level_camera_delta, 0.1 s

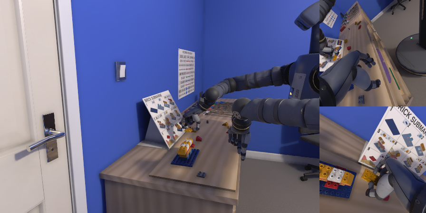R 152 340 1121, -3 100 -6, -86 0 51, 16, tips 18 25 107, 17 66 108, 6 45 63, -10 42 56, -22 41 51. L 314 339 810, 0 100 0, -28 0 -96, 46, tips 15 -16 124, 23 -77 126, 6 -77 125, -10 -41 66, -22 -39 59. Base. Camera 440, 0 18 98, 100 1 0

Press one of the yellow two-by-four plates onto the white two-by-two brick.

R486497441499483500485t500511495i502489495m500499501r499500501l501499501 L500500500500500500501t500500500i501500500m500500500r500500500l500500500 B500500500
